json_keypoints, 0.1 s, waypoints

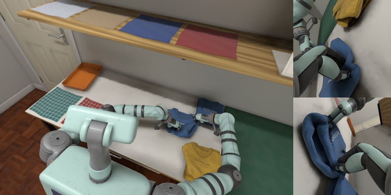R 643 -290 843, 33 20 -92, 0 98 21, 0, tips 12 33 105, 19 42 106, 3 41 105. L 538 -174 821, 21 0 -98, -17 98 -3, 20, tips 12 -24 104, 18 -56 105, 3 -57 105. Base. Camera 4 -168 1641, 64 22 -74, 38 -92 5
{"right": {"points": [603.7, -314.4, 954.0, 642.9, -300.2, 841.0, 642.9, -280.6, 845.3], "thumb": [12.2, 32.9, 105.1], "index": [18.6, 42.3, 105.6], "middle": [2.8, 40.6, 105.4]}, "left": {"points": [513.4, -173.9, 938.7, 534.7, -154.0, 820.6, 541.5, -193.4, 821.9], "thumb": [12.4, -23.9, 104.0], "index": [17.9, -56.3, 105.4], "middle": [3.4, -56.8, 105.4]}, "base": [0.0, 0.0, 0.000]}

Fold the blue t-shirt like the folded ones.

{"right": {"points": [604.2, -315.6, 952.0, 643.7, -301.9, 839.1, 643.7, -282.3, 843.2], "thumb": [19.1, 73.8, 78.0], "index": [13.4, 13.7, 87.6], "middle": [5.1, 26.5, 96.3]}, "left": {"points": [513.5, -174.0, 938.6, 534.9, -154.5, 820.5, 541.5, -193.0, 821.8], "thumb": [13.1, -25.0, 103.8], "index": [17.9, -55.8, 105.3], "middle": [3.4, -56.3, 104.7]}, "base": [-0.2, 0.0, 0.000]}
